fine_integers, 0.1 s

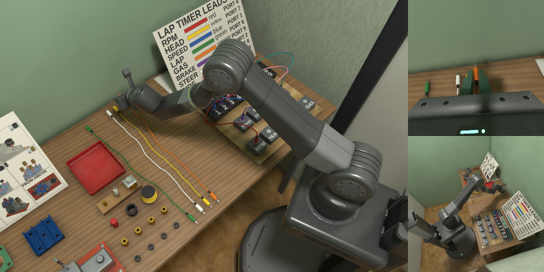R 868 -41 76, 72 -26 -65, -39 -92 -6, 11. Base. Camera 235 557 1042, 24 -50 -83, -89 -45 1
86764,-4108,7574,26886,-5780,12612,1115,0,0,0

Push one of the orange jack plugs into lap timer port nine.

84865,-4101,13500,26771,-7942,12900,17,-5,20,4
